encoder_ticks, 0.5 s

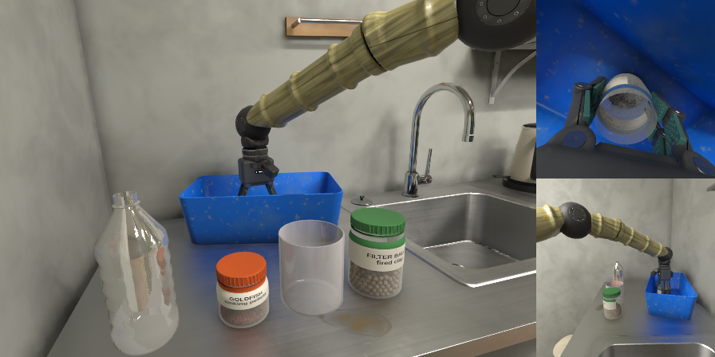R joints 105 4 -15 40 15 -67 29, 1023 -367 958, 0 1 -100, 68 73 0, 69. Torso joints 693. Camera 632 229 1230, 50 -83 -24, -86 -50 -4
3247,2095,1878,2498,2216,1282,2381,69,693

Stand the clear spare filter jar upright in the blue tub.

3248,2093,1876,2500,2215,1285,2383,112,693
